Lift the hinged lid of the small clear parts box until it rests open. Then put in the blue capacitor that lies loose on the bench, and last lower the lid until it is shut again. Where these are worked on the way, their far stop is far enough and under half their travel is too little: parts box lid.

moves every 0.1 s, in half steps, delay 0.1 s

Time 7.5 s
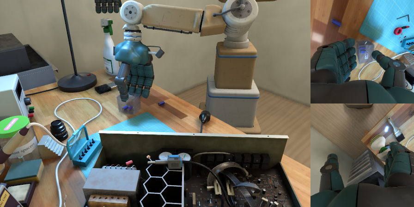C530 R448533556500600500486500401156t500404681i543593684m514593684r486593684l457593684e522492584 L476594437490597480462477410051t500545679i543469683m514469683r486469683l457469683e564533438

Lt500494501i500501500m500501500r500501500l500501500
Lt500491501
Lt500489500
Li500502499m500502499r500502499l500502499
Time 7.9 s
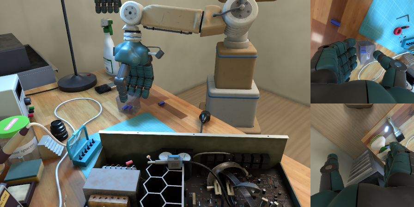C530 R448533556500600500486500401156t500404681i543593684m514593684r486593684l457593684e522492584 L476594437490597479462477410053t500549679i543470683m514470683r486470683l457470683e564533438

Lt500488500
Lt500488500
Lt500488500i500501500m500501500r500501500l500501500
Lt500491501
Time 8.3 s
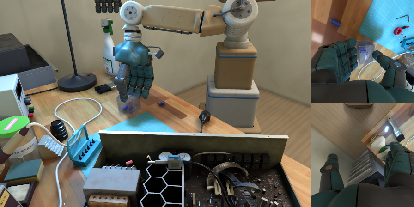C530 R448533556500600500486500401156t500404681i543593684m514593684r486593684l457593684e522492584 L476594437490597480462477410047t500545678i543472683m514472683r486472683l457472683e564533438

Lt500496501i500499500m500499500r500499500l500499500
Lt500498501i500498500m500498500r500498500l500498500
Lt500498501
hold
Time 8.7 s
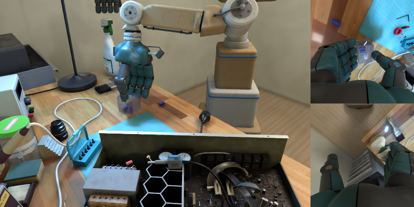C530 R448533556500600500486500401156t500404681i543593684m514593684r486593684l457593684e522492584 L476594437490597480462478410047t500544678i543471683m514471683r486471683l457471683e564533438

Lt500497502
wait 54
L511522500t500495503i500493501m500493501r500493501l500493501
L509512500t500494503
L506502496t500493503
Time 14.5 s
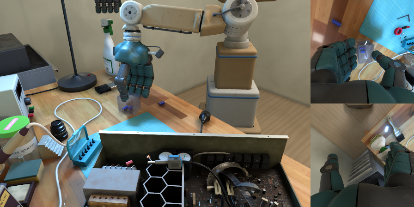C530 R448533556500600500486500401156t500404681i543593684m514593684r486593684l457593684e522492584 L476594437491598481462479410050t500543679i543468683m514468683r486468683l457468683e564533438

L503494497t500493502
L503492497t500494502
L502488501
L504486502
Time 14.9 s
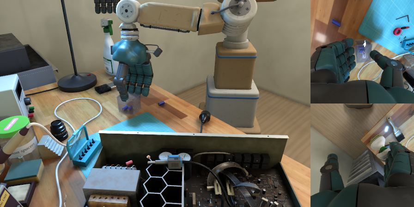C530 R447533556500600500486500401156t500404681i543593684m514593684r486593684l457593684e522493584 L476592436493598483462482409048t500538681i543464684m514464684r486464684l457464684e563530436

L505486504
L505490504t500501500
L505494504t500503499
hold
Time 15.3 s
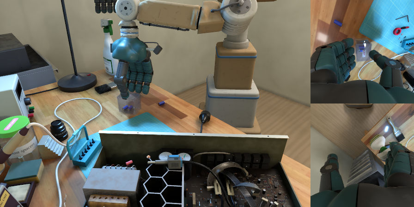C530 R447533556500600500486500401156t500404681i543593684m514593684r486593684l457593684e522493584 L476591436494599485462483409047t500536682i543464684m514464684r486464684l457464684e562529435

hold
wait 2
L502496505t500502500i500498500m500498500r500498500l500498500
L502496505500502500500t500501500i500499500m500499500r500499500l500499500
L502496505
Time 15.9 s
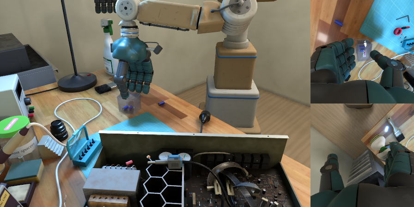C530 R447533556500600500486500401156t500404681i543593684m514593684r486593684l457593684e522493584 L476591437494599485462484409050t500539681i543463684m514463684r486463684l457463684e562530435

Li500501500m500501500r500501500l500501500
L502500501
L502502501
L504504502
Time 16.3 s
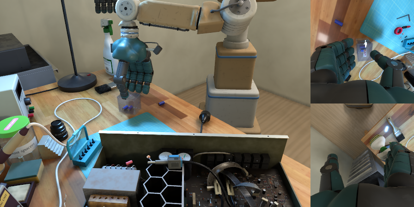C530 R447533556500600500486500401156t500404681i543593684m514593684r486593684l457593684e522493584 L476591437494599485461484409050t500540681i543464684m514464684r486464684l457464684e562530435

L504506502
L508518506
L516532509
L517538510
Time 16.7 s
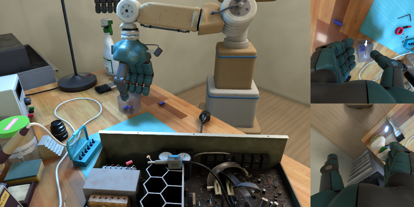C530 R448533556500600500486500401156t500404681i543593684m514593684r486593684l457593684e522493584 L476593437493598484461482410051t500541680i543464684m514464684r486464684l457464684e563531436

L518544508t500498500
Lt500496500
Lt500494501
Lt500493501
